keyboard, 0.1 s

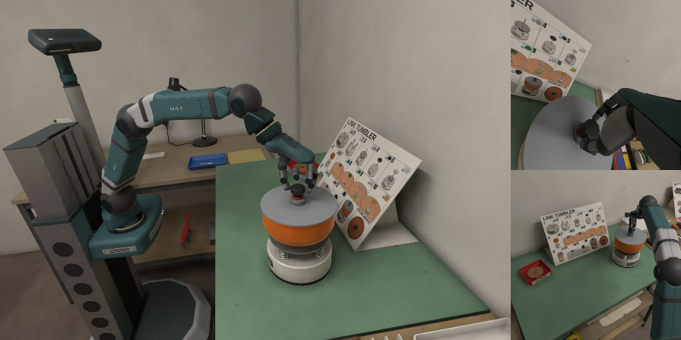R 76 338 583, 0 100 0, 91 0 -41, 24, tips 14 20 125, 16 72 125, 6 44 70. Camera 575, -4 44 90, 100 8 0

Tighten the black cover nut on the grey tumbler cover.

> x6 thumb -6 4 0 index 7 -4 0
